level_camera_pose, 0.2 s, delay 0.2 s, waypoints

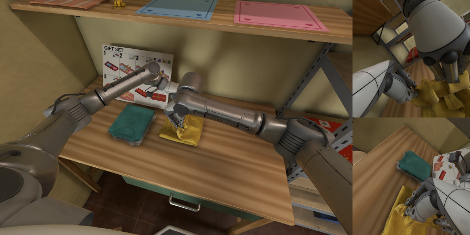R 11 558 445, 30 95 -7, -84 29 46, 0, tips 17 39 134, 26 53 135, 4 52 135, -11 51 131. L 45 560 559, 34 94 -10, -93 35 9, 0, tips 17 -40 135, 26 -55 136, 5 -56 136, -11 -51 132. Base. Head 16 49. Camera 670, 0 75 66, 100 0 0
R503640361530595493416529546000t500500500i500500500m500500500r500500500 L511640390534594490407535509000t500500500i500500500m500500500r500500500 B500500500 E500500

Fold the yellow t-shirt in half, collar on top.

R511637359528596493416528546000t504535483i493480490m501491495 L519637387532594491406533509000t504463481i492523489m501512494
